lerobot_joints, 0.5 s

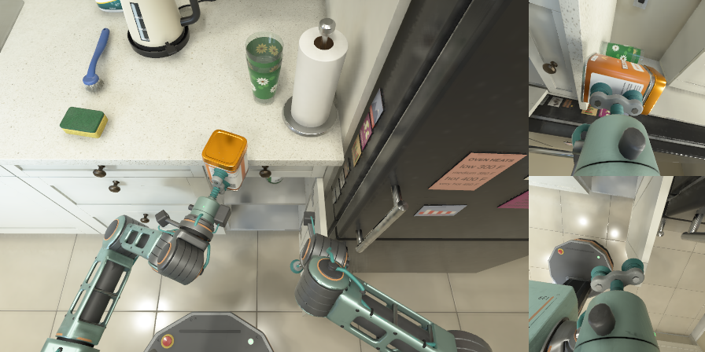R joints 170 54 57 132 83 -48 137, 340 -302 363, 15 6 -99, 39 -92 0, 40. L joints 83 -10 131 114 -12 102 -54, 480 -112 541, 94 -35 -2, 1 -1 100, 0. Torso joints 287. Camera 164 -201 1178, 45 0 -89, 0 -100 0
{"right_j1.pos": 170.0, "right_j2.pos": 53.7, "right_j3.pos": 56.8, "right_j4.pos": 131.5, "right_j5.pos": 83.3, "right_j6.pos": -48.2, "right_j7.pos": 137.3, "right_grip.pos": 100, "left_j1.pos": 82.7, "left_j2.pos": -9.7, "left_j3.pos": 130.5, "left_j4.pos": 114.1, "left_j5.pos": -12.3, "left_j6.pos": 102.1, "left_j7.pos": -54.3, "left_grip.pos": 0, "t1.pos": 286.8}

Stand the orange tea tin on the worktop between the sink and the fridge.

{"right_j1.pos": 170.0, "right_j2.pos": 53.8, "right_j3.pos": 56.8, "right_j4.pos": 131.6, "right_j5.pos": 83.3, "right_j6.pos": -48.2, "right_j7.pos": 137.3, "right_grip.pos": 100, "left_j1.pos": 92.8, "left_j2.pos": -4.3, "left_j3.pos": 121.1, "left_j4.pos": 93.1, "left_j5.pos": -12.7, "left_j6.pos": 97.0, "left_j7.pos": -43.6, "left_grip.pos": 0, "t1.pos": 286.7}
